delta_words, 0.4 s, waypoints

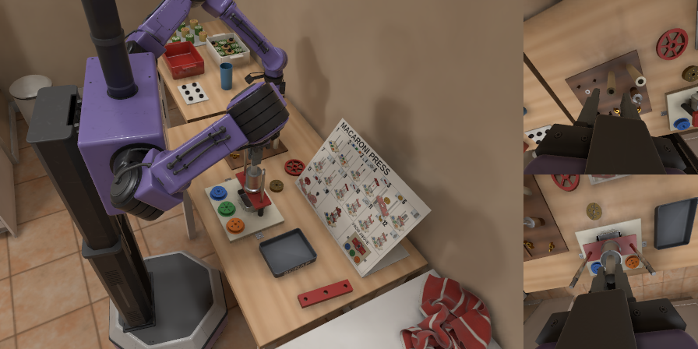R 18 816 812, 0 100 0, 43 0 -90, 18. L 78 884 1152, 0 100 0, -8 0 -100, 40. Base. Camera 1825, 4 74 67, 100 -5 0

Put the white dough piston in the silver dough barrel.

R down 40 tipaway 0 close 18 L right 0 B500500500
